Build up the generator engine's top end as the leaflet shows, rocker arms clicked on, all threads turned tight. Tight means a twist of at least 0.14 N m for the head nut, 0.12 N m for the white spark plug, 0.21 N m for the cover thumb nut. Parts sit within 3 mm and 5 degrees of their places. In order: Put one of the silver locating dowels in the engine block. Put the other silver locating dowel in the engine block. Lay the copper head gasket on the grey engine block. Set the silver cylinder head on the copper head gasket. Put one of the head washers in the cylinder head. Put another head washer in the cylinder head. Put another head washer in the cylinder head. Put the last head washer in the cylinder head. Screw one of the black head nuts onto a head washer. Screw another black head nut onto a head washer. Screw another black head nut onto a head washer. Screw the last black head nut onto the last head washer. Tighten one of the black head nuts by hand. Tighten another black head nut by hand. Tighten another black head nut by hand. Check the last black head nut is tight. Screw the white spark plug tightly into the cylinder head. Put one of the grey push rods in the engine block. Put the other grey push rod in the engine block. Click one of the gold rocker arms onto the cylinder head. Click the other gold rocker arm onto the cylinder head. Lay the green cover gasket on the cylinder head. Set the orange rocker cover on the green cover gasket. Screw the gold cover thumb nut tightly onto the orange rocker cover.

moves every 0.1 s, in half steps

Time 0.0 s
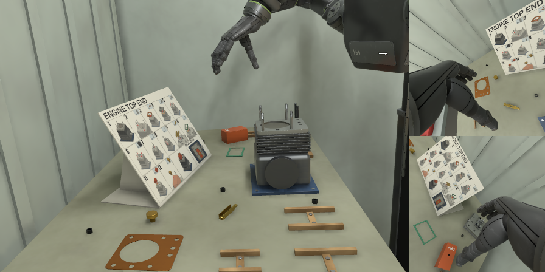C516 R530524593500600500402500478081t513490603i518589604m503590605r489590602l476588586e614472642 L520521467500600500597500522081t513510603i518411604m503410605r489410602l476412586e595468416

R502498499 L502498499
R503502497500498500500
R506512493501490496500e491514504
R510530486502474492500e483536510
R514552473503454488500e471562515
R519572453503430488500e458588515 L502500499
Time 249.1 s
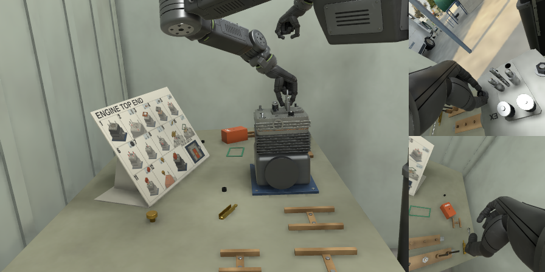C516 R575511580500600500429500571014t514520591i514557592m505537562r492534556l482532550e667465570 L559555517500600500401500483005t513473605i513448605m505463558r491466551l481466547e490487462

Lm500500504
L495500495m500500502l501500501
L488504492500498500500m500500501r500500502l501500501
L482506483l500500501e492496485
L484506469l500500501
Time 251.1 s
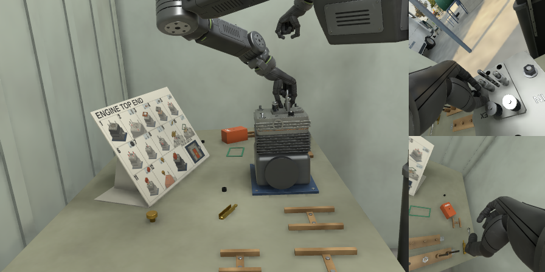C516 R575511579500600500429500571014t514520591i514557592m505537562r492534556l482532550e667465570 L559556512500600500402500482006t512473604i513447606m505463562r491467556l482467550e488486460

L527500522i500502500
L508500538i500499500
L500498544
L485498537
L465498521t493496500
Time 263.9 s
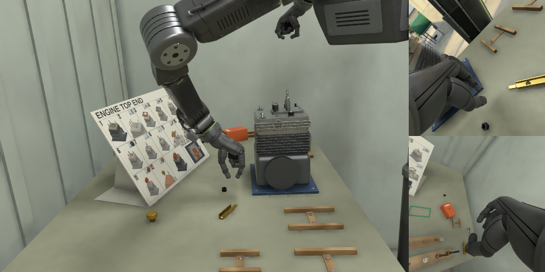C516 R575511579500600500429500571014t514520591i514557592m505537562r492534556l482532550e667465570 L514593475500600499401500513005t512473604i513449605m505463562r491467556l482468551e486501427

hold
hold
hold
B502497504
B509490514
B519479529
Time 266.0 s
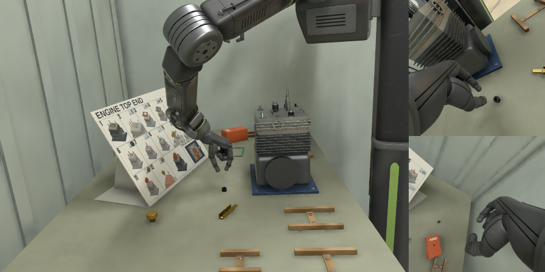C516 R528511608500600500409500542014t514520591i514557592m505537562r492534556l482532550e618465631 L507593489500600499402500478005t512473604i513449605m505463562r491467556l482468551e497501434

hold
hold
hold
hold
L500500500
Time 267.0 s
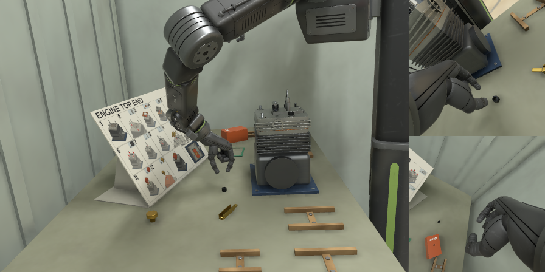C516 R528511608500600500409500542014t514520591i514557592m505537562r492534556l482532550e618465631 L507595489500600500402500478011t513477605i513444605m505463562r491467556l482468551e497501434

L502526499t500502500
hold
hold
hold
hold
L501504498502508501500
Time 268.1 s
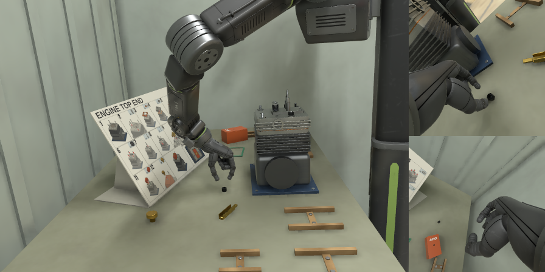C516 R528511608500600500409500542014t514520591i514557592m505537562r492534556l482532550e618465631 L508600489500600500400500496013t513478604i513443605m505463562r491467556l482468551e498505440

L503520497500542500500
L503520497500542500500e496510543
L503520497500538500500e498508539
L501520496499532502500
L501524496499522502500
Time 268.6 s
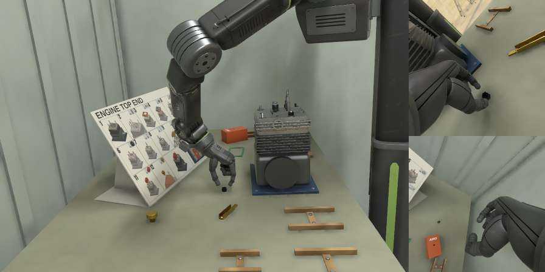C516 R528511608500600500409500542014t514520591i514557592m505537562r492534556l482532550e618465631 L508604489500600500403500523013t513478604i513443605m505463562r491467556l482468551e497508447

L502524499
L503520497500506500500
hold
L501504498
hold
hold
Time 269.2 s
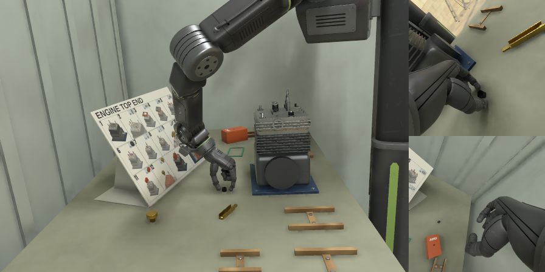C516 R528511608500600500409500542014t514520591i514557592m505537562r492534556l482532550e618465631 L508608488500600500404500529013t513478604i513443605m505463562r491467556l482468551e498510450

Lt500497500i500502500
Lt500495500i500504500
Lt500495500
Lt500495500i500504500
Lt500496500i500505500
Lt499496500
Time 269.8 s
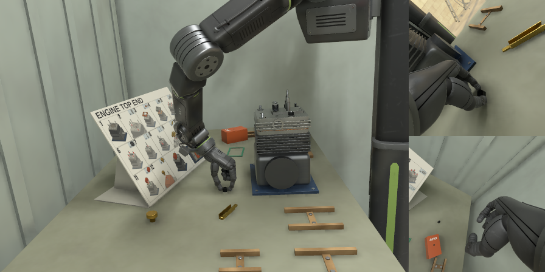C516 R528511608500600500409500542014t514520591i514557592m505537562r492534556l482532550e618465631 L508608488500600500404500529005t513472605i513446606m505464562r491467556l482468551e498510450

Lt499496500i500506500
Lt500495500i501506500
Lt501497499i501505499l500500499
Lt501492497i501509497m500500498r500500498l500500498
Lt501491496i501510496m500500497
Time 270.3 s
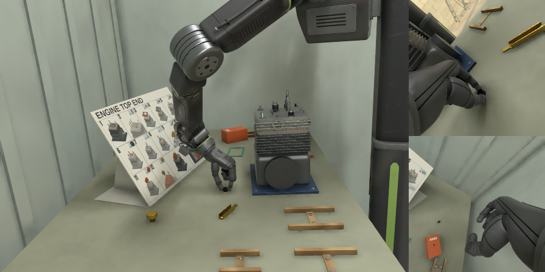C516 R528511608500600500409500542014t514520591i514557592m505537562r492534556l482532550e618465631 L508608488500600500404500529002t513470605i513448606m505463562r491467555l482468550e498510450

Lt501489496i502512496r500500497l501500498
Lt501490497m500500497l501500498
Lr500500498
Lm500500497r500500498l500500498
hold
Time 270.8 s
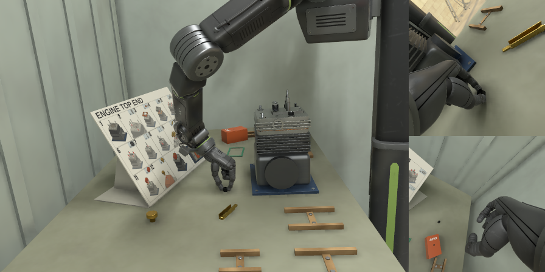C516 R528511608500600500409500542014t514520591i514557592m505537562r492534556l482532550e618465631 L508608489500600500404500529001t513469604i513449606m505463557r491467552l482467547e498510450

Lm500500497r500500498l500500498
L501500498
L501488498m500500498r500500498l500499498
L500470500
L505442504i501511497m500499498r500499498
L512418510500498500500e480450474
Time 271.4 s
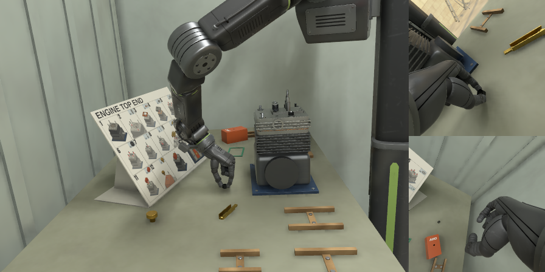C516 R528511608500600500409500542014t514520591i514557592m505537562r492534556l482532550e618465631 L508604489499600500404499529001t513470605i513449606m505463554r492467549l482467544e497508448

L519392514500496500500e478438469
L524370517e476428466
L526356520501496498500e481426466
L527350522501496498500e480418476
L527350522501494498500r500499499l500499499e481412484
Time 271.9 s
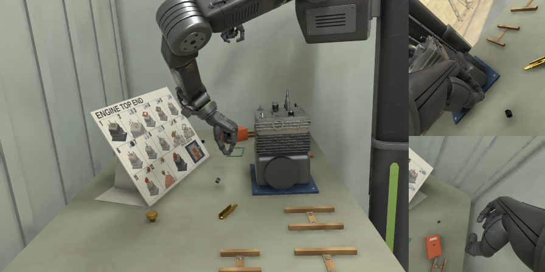C516 R528511608500600500409500542014t514520591i514557592m505537562r492534556l482532550e618465631 L512579493499600501404499526000t513464603i514455604m505462553r492466548l482466544e493493441

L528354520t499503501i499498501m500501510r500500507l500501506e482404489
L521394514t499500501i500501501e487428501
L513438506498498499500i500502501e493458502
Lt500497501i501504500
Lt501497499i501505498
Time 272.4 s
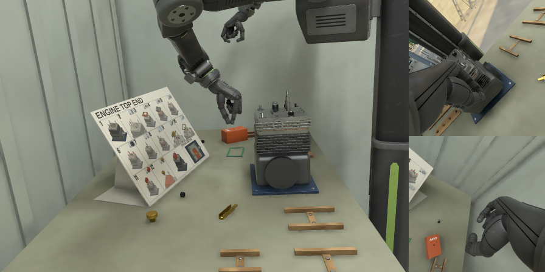C516 R528511608500600500409500542014t514520591i514557592m505537562r492534556l482532550e618465631 L515560495499600501403499524000t512465604i514455606m505463562r492466555l482468550e490481439

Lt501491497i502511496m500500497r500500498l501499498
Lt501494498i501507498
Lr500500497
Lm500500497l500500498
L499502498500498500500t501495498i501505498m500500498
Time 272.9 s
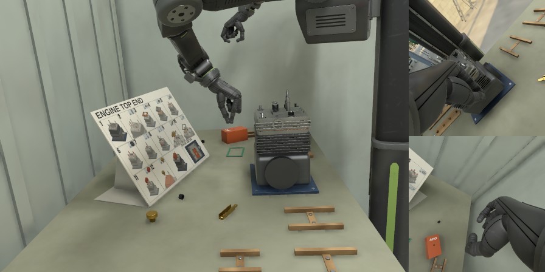C516 R528511608500600500409500542014t514520591i514557592m505537562r492534556l482532550e618465631 L515560495499600500403499524000t512465605i514457605m505463559r492466552l482467547e490481440

L491508495500490500500t501500499i500498500m499500500r500500501l500501500
L480520490500480500500t500509500i499490501m500500503l500500501
L464536486500464500500t500512499i498484500m500500505r500499503l500501502
L449550482500448500500t500511500r500500502
L436562478502436501500m500500502r500500502l500500501
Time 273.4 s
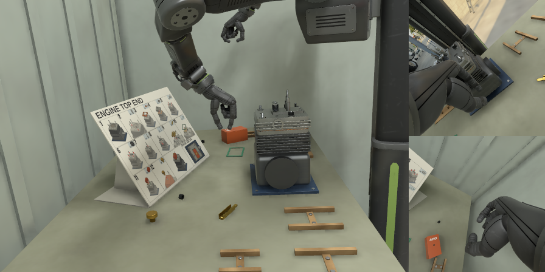C516 R528511608500600500409500542014t514520591i514557592m505537562r492534556l482532550e618465631 L511564494500600500400500508009t513476604i513446606m505463562r492466554l482468548e492483436

L428568476502428501500l500500501e520530460
L425572473502424501500e521532462
L423574472499424502500l500500501e519532470
L423574472499422502500e520536474
L423574472499422502500e517538482
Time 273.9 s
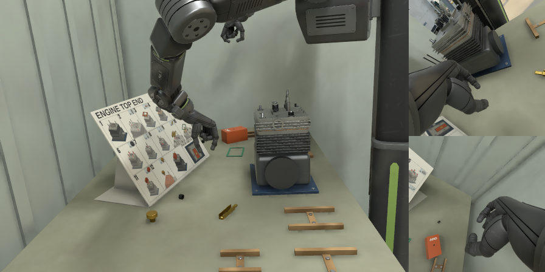C516 R528511608500600500409500542014t514520591i514557592m505537562r492534556l482532550e618465631 L496579489500600500409500458014t513479605i513442605m505463563r492466555l482468550e496490429

L422574474501422502500t500499500e518540486
L423574472501424502500e517544492
L426570475501428502500e518544497
L436562476499436502500e514542502
L451548482499448502500e512534503
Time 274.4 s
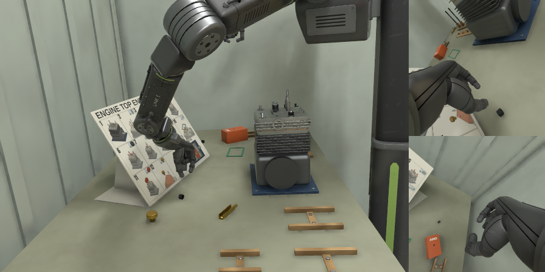C516 R528511608500600500409500542014t514520591i514557592m505537562r492534556l482532550e618465631 L482592485500600500438500422013t513478605i513442605m505463563r492466555l482467550e499498427

L466534488501464502500e510524503
L481518493501478502500
L490508497
L498502499500496500500
hold
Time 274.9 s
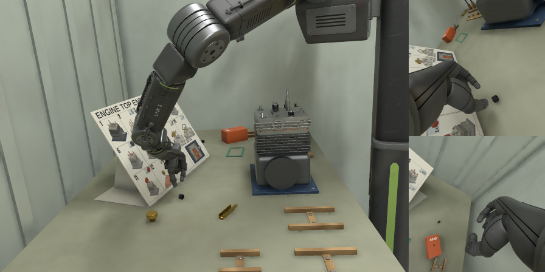C516 R528511608500600500409500542014t514520591i514557592m505537562r492534556l482532550e618465631 L476598482500600500456500410013t513478605i513442605m505463563r492466555l482467550e500501427

hold
hold
L502510509
L501520519
L500528523
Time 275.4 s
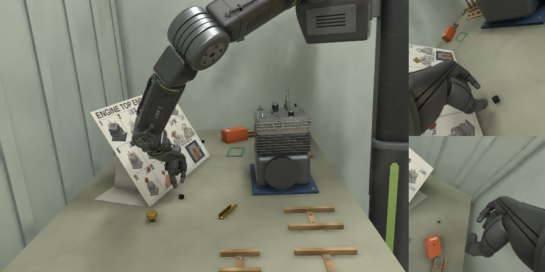C516 R528511608500600500409500542014t514520591i514557592m505537562r492534556l482532550e618465631 L476600484500600500456500410013t513478605i513442605m505463563r492466555l482467550e500502429

L500532521
L503532513
L504530507
L504524499
L507516498
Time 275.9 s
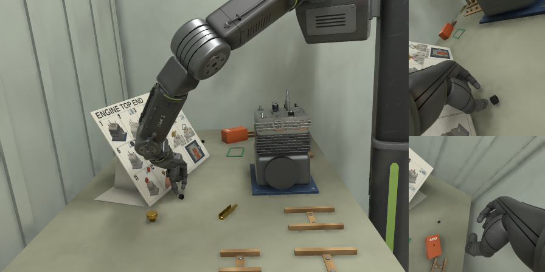C516 R528511608500600500409500542014t514520591i514557592m505537562r492534556l482532550e618465631 L476606486500600500456500410013t513478605i513442605m505463563r492466555l482467550e501508434

L508508494
L510500493
L510496493
L510492493
L510492493
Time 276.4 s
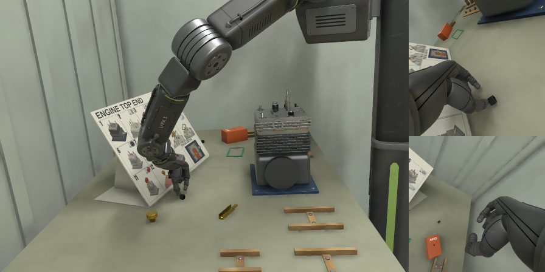C516 R528511608500600500409500542014t514520591i514557592m505537562r492534556l482532550e618465631 L478606485500600500456500410013t513478605i513442605m505463563r492466555l482467550e501508432

L510492493
L512492493
L512492493
L512492493
L510490493
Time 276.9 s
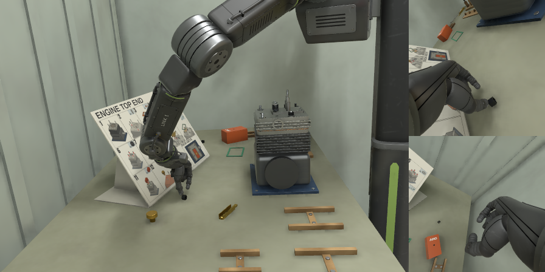C516 R528511608500600500409500542014t514520591i514557592m505537562r492534556l482532550e618465631 L479605484500600500456500410013t513478605i513442605m505463563r492466555l482467550e502506430

L508480486
L503470480e498474477
L501464473e497468474
L498464470
L498474477
